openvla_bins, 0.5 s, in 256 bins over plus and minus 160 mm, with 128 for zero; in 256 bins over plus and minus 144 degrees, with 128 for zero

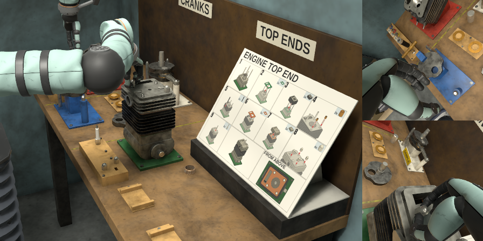R -137 -97 1298, -3 90 43, 44 -37 82, 3, tips 15 28 90, 15 50 91, 5 37 56. L -338 -236 1446, 17 98 6, 43 -2 -90, 32, tips 13 -16 105, 20 -61 105, 5 -62 105. Base. Camera 1477, 2 -90 -44

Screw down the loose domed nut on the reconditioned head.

127 128 126 127 176 151 0 128 128 128 128 128 128 128 128 127 128 128 128 128 128 128 103 128 128 128 128 128 128 128 128 128 128 128 128
